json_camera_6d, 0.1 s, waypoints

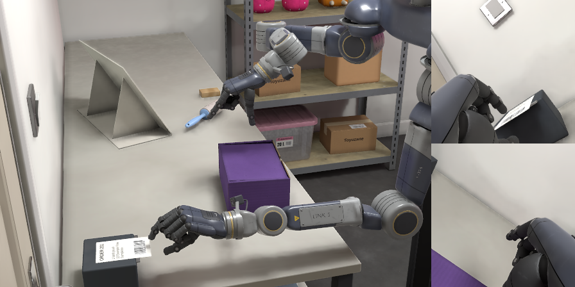R 42 -67 1570, -22 91 36, -96 -14 -24, 71, tips 15 -12 123, 15 105 124, 7 43 74, -10 40 66, -22 39 60. L -116 211 1267, -78 61 10, 59 68 44, 21, tips 15 -22 125, 15 -71 126, 6 -44 75, -10 -41 66, -22 -39 60. Base. Camera 792, -3 -91 -41
{"right": {"position": [0.042, -0.067, 1.570], "rotation": [0.167, 0.400, -0.901, -0.960, -0.141, -0.241], "gripper": 0.071, "thumb": [0.015, -0.012, 0.123], "index": [0.015, 0.105, 0.124], "middle": [0.007, 0.043, 0.074], "ring": [-0.010, 0.040, 0.066], "little": [-0.022, 0.039, 0.060]}, "left": {"position": [-0.116, 0.211, 1.267], "rotation": [-0.201, -0.400, 0.894, 0.588, 0.681, 0.436], "gripper": 0.021, "thumb": [0.015, -0.022, 0.125], "index": [0.015, -0.071, 0.126], "middle": [0.006, -0.044, 0.075], "ring": [-0.010, -0.041, 0.066], "little": [-0.022, -0.039, 0.060]}, "base": [0.000, 0.000, 0.000]}

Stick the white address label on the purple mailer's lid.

{"right": {"position": [0.041, -0.066, 1.570], "rotation": [0.168, 0.400, -0.901, -0.960, -0.141, -0.241], "gripper": 0.070, "thumb": [0.015, -0.013, 0.123], "index": [0.015, 0.106, 0.124], "middle": [0.006, 0.043, 0.074], "ring": [-0.010, 0.040, 0.066], "little": [-0.021, 0.039, 0.060]}, "left": {"position": [-0.142, 0.218, 1.265], "rotation": [-0.209, -0.398, 0.893, 0.587, 0.679, 0.440], "gripper": 0.020, "thumb": [0.015, -0.022, 0.125], "index": [0.015, -0.072, 0.126], "middle": [0.006, -0.044, 0.075], "ring": [-0.010, -0.041, 0.066], "little": [-0.021, -0.039, 0.060]}, "base": [-0.001, 0.000, 0.000]}
